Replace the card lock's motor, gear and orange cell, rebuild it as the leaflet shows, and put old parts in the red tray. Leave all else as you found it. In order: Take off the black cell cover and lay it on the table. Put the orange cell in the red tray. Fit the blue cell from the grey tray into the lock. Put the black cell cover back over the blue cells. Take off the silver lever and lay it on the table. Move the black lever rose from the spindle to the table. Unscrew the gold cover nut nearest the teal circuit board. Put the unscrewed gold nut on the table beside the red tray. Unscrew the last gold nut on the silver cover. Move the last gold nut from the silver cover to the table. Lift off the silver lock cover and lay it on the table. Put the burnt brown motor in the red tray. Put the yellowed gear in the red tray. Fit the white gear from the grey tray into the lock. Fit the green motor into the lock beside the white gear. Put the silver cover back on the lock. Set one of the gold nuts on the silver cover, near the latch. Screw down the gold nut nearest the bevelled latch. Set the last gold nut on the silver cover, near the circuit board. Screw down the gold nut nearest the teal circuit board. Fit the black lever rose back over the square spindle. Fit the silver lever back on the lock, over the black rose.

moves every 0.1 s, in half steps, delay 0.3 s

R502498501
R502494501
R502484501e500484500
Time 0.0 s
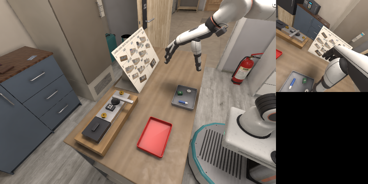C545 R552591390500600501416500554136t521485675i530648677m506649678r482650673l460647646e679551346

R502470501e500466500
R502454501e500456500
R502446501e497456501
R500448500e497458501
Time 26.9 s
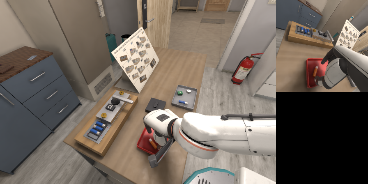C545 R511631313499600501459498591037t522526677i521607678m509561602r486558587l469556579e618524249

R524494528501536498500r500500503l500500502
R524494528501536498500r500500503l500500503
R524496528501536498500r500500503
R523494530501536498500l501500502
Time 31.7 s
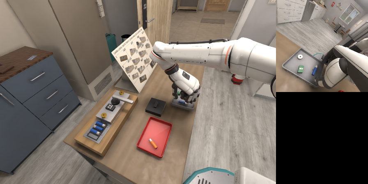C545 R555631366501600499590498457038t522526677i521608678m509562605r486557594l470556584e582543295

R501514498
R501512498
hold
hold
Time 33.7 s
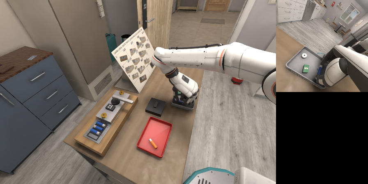C545 R557638368502600499590498457026t521533677i522599678m509562597r487557587l470557578e581545298

R500472500m500500496r499501496l500501497
R499460497500492500500m500500496l500501497
R494450494500478500500
R483450489500470500500m500502498r500502498l500501499
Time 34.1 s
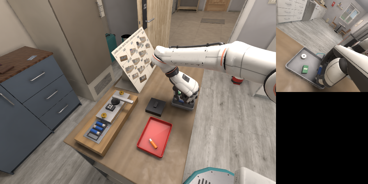C545 R557635368501600499590498457026t521533677i521599678m509562593r486557583l469558575e581544297

R472454485500466500500
R465460481501464498500
R459464479501464498500r500502499
R458468478500464500500
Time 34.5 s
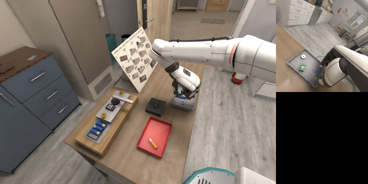C545 R553625367501600499597499476027t521533677i521599678m509564589r486559580l469559573e582540291

R456472477500464500500
R456474477502464501500
R454476476502464501500
R454476476500464500500
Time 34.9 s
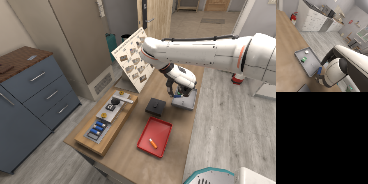C545 R542617362502600500600498508027t521534677i521599678m509564589r486561579l469559572e581537283

R452480475500464500500
R452482475501464503500
R452484475501466503500
R451484477499466502500
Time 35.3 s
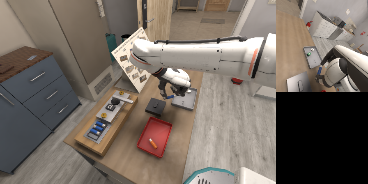C545 R533613357503600501595497532027t521534677i521599678m509564589r486561579l469559572e581535277

R451484477499464502500
R452484475501464503500
R453486473501464503500
R452488475501464503500
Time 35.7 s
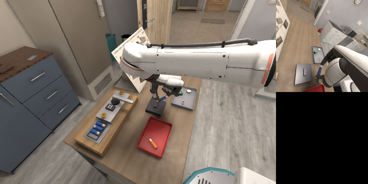C545 R522610352502600501583498556027t521534677i521599678m509564589r486561579l469559572e581533272

R451490477501464503500
R450490474500464500500
R452490475499464502500
R451490477501464503500
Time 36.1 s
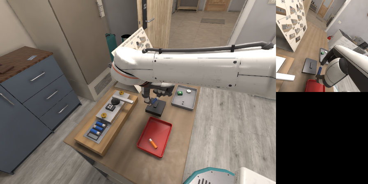C545 R510608347502600501564498577027t521534677i521599678m509564589r486561579l469559572e582532268

R452492475501464503500
R452494475501464503500
R452494475498464504500
R450494476499464502500
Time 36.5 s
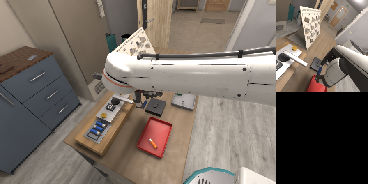C545 R499606342502600502540497591027t521534677i521599678m509564589r486561579l469559572e582531265

R450494476501464503500
R450496474500464504500
R454498476498464504500
R451498477499464502500
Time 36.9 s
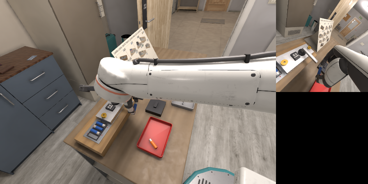C545 R486606336502600502510498599027t521534677i521599678m509564589r486561579l469559572e582531263

R450498476501464503500
R453500477500464504500
R453502477498464504500
R451504477498464504500
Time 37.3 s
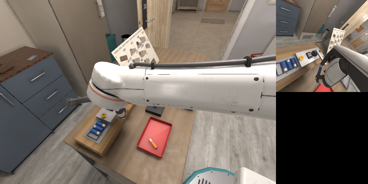C545 R474606330501600502483498599027t521534677i521599678m509564589r486561579l469559572e581531262

R451504477498464504500
R451504477500464504500
R451508477501464503500
R453512477499464502500
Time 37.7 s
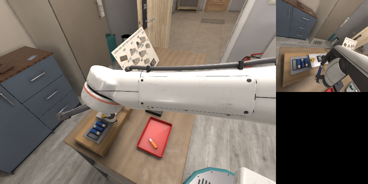C545 R464607326501600502459499591027t521534677i521599678m509564589r486561579l469559572e579532263

R453514477498464504500
R455516478498464504500
R455520478498464504500
R459526483498466504500
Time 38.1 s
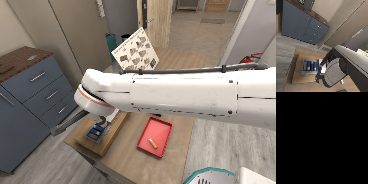C545 R452610320501600502433499574027t521534677i521599678m509564589r486561579l469559572e575534264

R465534486498466504500
R474536489498468504500
R487536495498474504500
R496526500498482504500
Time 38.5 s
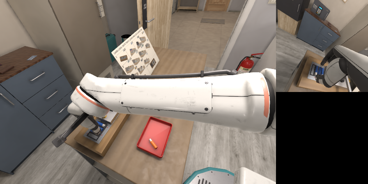C545 R444615316501600502418499557027t521534677i521599678m509564589r486561579l469559572e570537266

hold
R504500502
hold
hold
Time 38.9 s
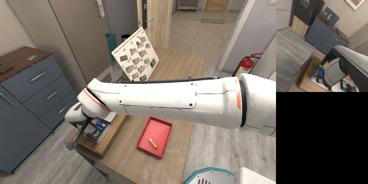C545 R441621315499600502410499544027t521534677i521599678m509564589r486561579l469559572e569538268

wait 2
R504498502
hold
R504498500
hold
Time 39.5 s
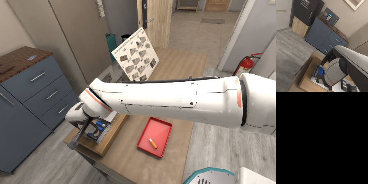C545 R441621315499600502410498545027t521534677i521599678m509564589r486561579l469559572e569538268

hold
R502510501
R501522503498500499500
R502524501
